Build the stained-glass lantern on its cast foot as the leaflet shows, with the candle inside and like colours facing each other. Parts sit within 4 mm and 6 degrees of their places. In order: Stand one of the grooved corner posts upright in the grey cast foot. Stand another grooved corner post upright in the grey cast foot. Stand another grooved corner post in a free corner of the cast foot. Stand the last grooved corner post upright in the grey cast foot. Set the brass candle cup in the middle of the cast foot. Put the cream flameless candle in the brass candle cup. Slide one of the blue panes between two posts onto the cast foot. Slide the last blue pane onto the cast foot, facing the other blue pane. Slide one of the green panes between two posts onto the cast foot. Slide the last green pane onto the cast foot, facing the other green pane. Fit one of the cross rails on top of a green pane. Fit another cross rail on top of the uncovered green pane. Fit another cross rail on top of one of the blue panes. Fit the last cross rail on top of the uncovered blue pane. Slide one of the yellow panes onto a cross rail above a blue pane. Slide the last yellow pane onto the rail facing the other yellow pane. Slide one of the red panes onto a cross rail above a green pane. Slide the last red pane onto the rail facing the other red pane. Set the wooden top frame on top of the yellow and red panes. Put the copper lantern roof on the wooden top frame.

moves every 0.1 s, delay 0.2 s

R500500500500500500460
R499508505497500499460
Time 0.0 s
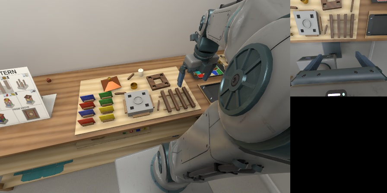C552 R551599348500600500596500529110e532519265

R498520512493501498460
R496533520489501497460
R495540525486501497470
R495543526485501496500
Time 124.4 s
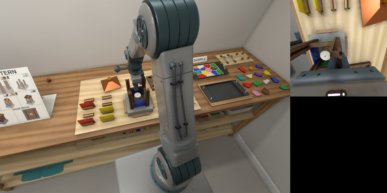C552 R487643378498600500477500597026e511529314

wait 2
R500483500
R500466500
R501451500
R504447501500502500500
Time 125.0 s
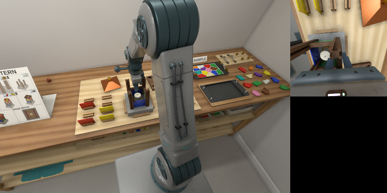C552 R487639378498600500477500597026e513527311

R510447505500506500500
R517454508500511500500
R524472511499516500500
R528491513499519500500
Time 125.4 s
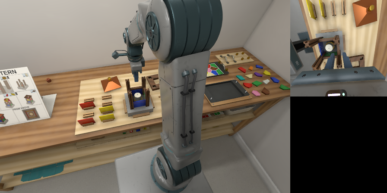C552 R491616380498600501484499599026e517523303

R530507514499520500500
R530515514500520499500
R530519513500519499500
R530520513500519500500
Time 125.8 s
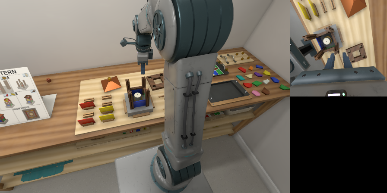C552 R501615384498600500508500600026e519524305

R530519514500519500500
R530520514500520500500
R529520514500520499500
R530519513500520500500
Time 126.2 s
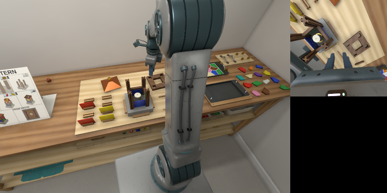C552 R514624391498600500537501593026e519527312

R530519513500519500500
R531519513500519500500
R530520514500519499500
R530519514500520499500
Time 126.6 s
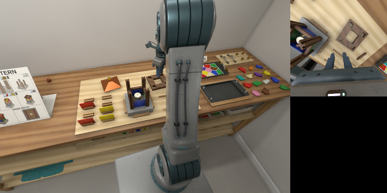C552 R525631395498600500558501581026e521530320

R529519513500520500500
R530519513500520500500
R530519514500519500500
R530519514500519499500
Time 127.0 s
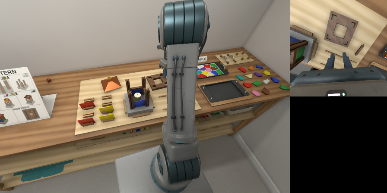C552 R537639401499600500578501562026e523535328

R530519514500520499500e504517522
R530519513500520500500e504518522
R530520513500519500500
R529519513500518500500
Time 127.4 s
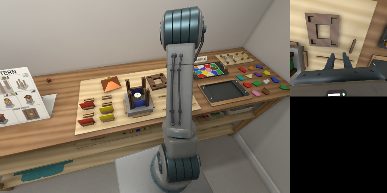C552 R549647407499600500592501538026e525542338

R524516511501516500500
R519512508501513500500
R511507504500508499500
hold
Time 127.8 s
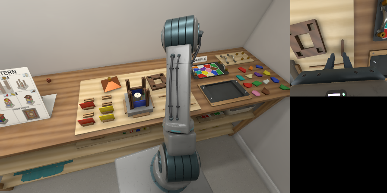C552 R560654412499600501599501514026e528549344

R499500501500500500500
R499499500
hold
R500506500
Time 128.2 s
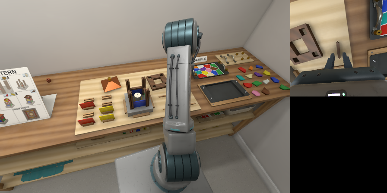C552 R561655412499600500599501511026e529550345

R500517500
R500526500
R499527500
R499521500
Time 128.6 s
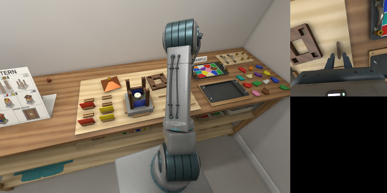C552 R561659412499600500599501511026e529552348

R500513500
R501506500
hold
hold
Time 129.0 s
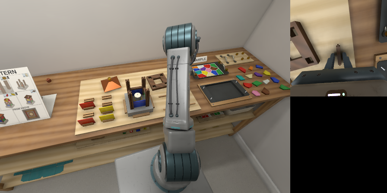C552 R561667412499600500599501511026e530555350

R500500500500500500474
hold
hold
hold
